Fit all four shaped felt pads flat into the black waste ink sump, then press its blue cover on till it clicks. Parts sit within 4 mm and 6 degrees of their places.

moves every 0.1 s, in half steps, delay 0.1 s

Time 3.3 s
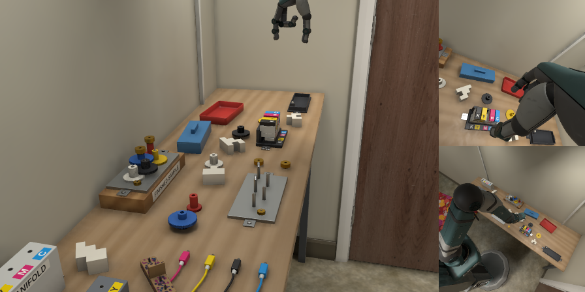C523 R544546531494599492423500564047t515505625i515589625m506544574e601414501

B523501543
R497500499 B528501549
B532502556
B536502565
B539502569
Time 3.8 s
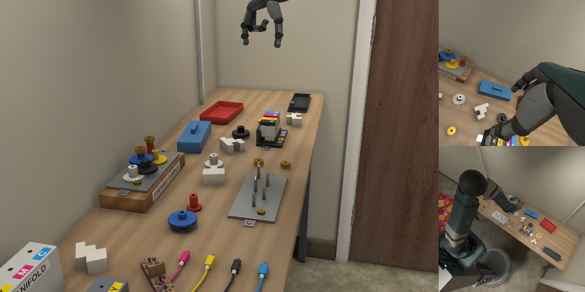C523 R519546513495599491412500548047t515505625i515589625m506544574e580413493

R499500498 B542503574
B543503578
B543503578
B543503578
B543503577
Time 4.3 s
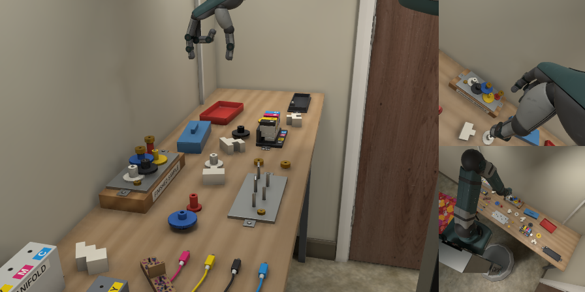C523 R489546477498599490402500521047t515505625i515589625m506544574e553413475

B541503573
B538503569
B535503563
B532502555
B527502546
